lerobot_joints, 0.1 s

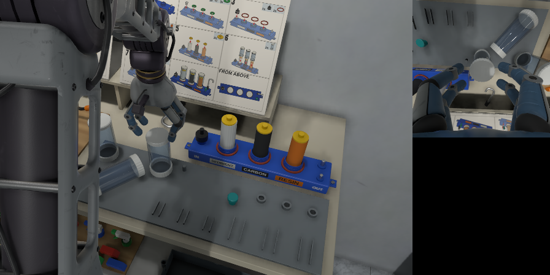R joints -13 28 102 0 49 -81, 823 124 159, 0 0 -100, -8 100 0, 61, tips 18 -39 146, 18 38 146, -18 38 147, -18 -39 146. Torso joints 392. Camera 287 -162 748, 66 21 -72, 32 -95 2
{"j1.pos": -13.2, "j2.pos": 28.4, "j3.pos": 102.4, "j4.pos": -0.2, "j5.pos": 49.2, "j6.pos": -81.4, "grip.pos": 48, "thumb_x.pos": 18.2, "thumb_y.pos": -38.6, "thumb_z.pos": 146.5, "index_x.pos": 18.4, "index_y.pos": 38.4, "index_z.pos": 146.3, "middle_x.pos": -18.4, "middle_y.pos": 38.2, "middle_z.pos": 146.7, "ring_x.pos": -18.4, "ring_y.pos": -38.5, "ring_z.pos": 146.4, "t1.pos": 391.5}

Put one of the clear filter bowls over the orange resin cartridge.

{"j1.pos": -13.3, "j2.pos": 28.5, "j3.pos": 102.5, "j4.pos": 0.2, "j5.pos": 48.9, "j6.pos": -81.7, "grip.pos": 49, "thumb_x.pos": 18.2, "thumb_y.pos": -38.2, "thumb_z.pos": 146.6, "index_x.pos": 18.4, "index_y.pos": 38.2, "index_z.pos": 146.4, "middle_x.pos": -18.4, "middle_y.pos": 38.2, "middle_z.pos": 146.5, "ring_x.pos": -18.4, "ring_y.pos": -37.8, "ring_z.pos": 146.4, "t1.pos": 391.5}
